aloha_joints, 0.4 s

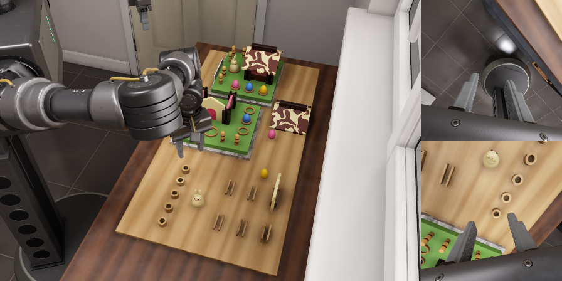R joints 114 38 -118 120 -70 10 66, 462 -270 141, 0 0 -100, -98 -22 0, 48. L joints 128 44 -119 132 -71 19 -2, 409 290 210, 0 0 -100, 6 -100 0, 40. Torso joints 748. Camera 339 -1046 1006, 16 67 -73, 97 -22 0
[2.232, 0.762, -2.069, 2.301, -1.246, 0.336, -0.031, 0.36, 1.992, 0.668, -2.058, 2.092, -1.222, 0.180, 1.156, 0.44, 0.748]

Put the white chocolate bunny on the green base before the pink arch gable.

[2.233, 0.764, -2.070, 2.300, -1.248, 0.336, -0.033, 0.36, 1.976, 0.860, -2.145, 2.032, -1.225, 0.122, 1.071, 0.44, 0.747]
